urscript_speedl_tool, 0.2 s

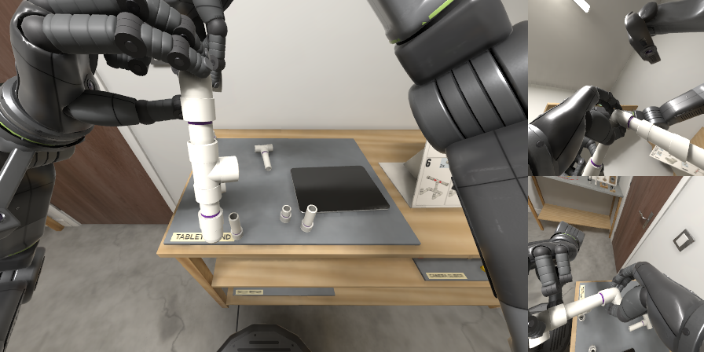R -89 75 273, -4 95 -31, -87 12 47, 27, tips 15 25 124, 24 66 125, 6 67 125, -10 43 56, -22 41 51. L -59 50 164, 96 17 24, -24 92 31, 24, tips 16 -27 124, 25 -68 125, 6 -65 124, -10 -43 56, -22 -42 51. Base. Head 0 35. Camera 409, 0 71 71, 100 0 0

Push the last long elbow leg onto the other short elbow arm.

speedl(in_tool([0.014, -0.013, 0.007, 0.08, 0.01, -0.03]), a=5) # right
rq_move(223) # right
set_thumb([0.000, 0.000, 0.000]) # right
set_index([0.000, 0.000, 0.000]) # right
set_middle([0.000, 0.000, 0.000]) # right
set_ring([0.000, 0.000, 0.000]) # right
set_little([0.000, 0.000, 0.000]) # right
speedl(in_tool([-0.006, 0.004, 0.000, 0.00, 0.00, 0.00]), a=5) # left
rq_move(232) # left
set_thumb([0.000, 0.000, 0.000]) # left
set_index([0.000, 0.000, 0.000]) # left
set_middle([0.000, 0.000, 0.000]) # left
set_ring([0.000, 0.000, 0.000]) # left
set_little([0.000, 0.000, 0.000]) # left
set_base([0.000, 0.000, 0.00])
set_head([0.00, 0.00])
